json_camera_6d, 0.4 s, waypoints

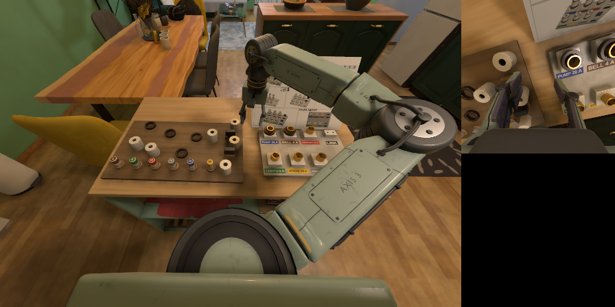R 86 -137 628, 1 59 80, 95 24 -19, 60. Base. Head 1 53. Camera 537, 0 -60 -80
{"arm": {"position": [0.086, -0.137, 0.628], "rotation": [0.306, -0.767, 0.564, 0.952, 0.241, -0.189], "gripper": 0.060}, "base": [0.000, 0.000, 0.000], "head": [0.014, 0.932]}

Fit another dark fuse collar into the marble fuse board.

{"arm": {"position": [-0.065, -0.133, 0.626], "rotation": [0.305, -0.765, 0.567, 0.952, 0.244, -0.184], "gripper": 0.059}, "base": [0.000, 0.000, 0.000], "head": [0.014, 0.931]}
